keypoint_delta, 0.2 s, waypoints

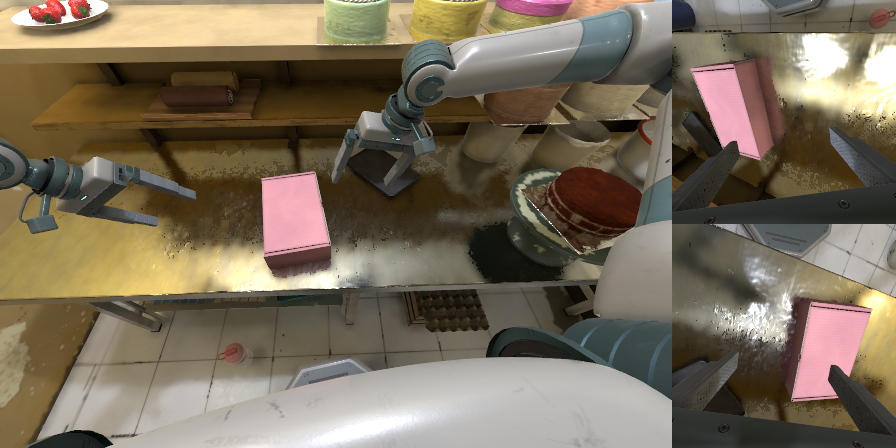R 65 419 434, -28 95 12, -95 -26 -18, 128. L -390 452 367, 42 84 34, -85 50 -16, 128. Base. Head -12 54. Camera 662, 0 81 58, 100 0 0

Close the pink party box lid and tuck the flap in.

done
